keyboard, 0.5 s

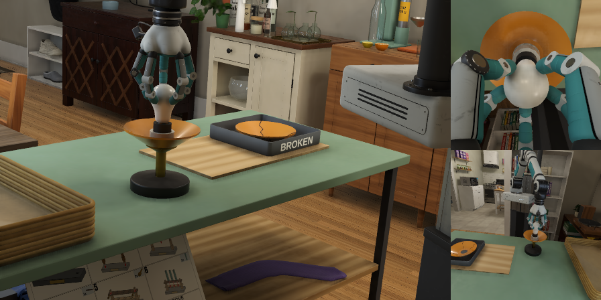R -108 344 1556, 0 100 -1, 98 0 -20, 50, tips 0 -33 145, 32 -10 146, 20 27 146, -20 26 146, -31 -10 146. Camera 554, 2 28 96, 100 -7 0

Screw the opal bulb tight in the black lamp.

> r2 z4 thumb 0 -13 4 index 18 -5 7 middle 11 15 7 ring -11 16 6 little -17 -6 7
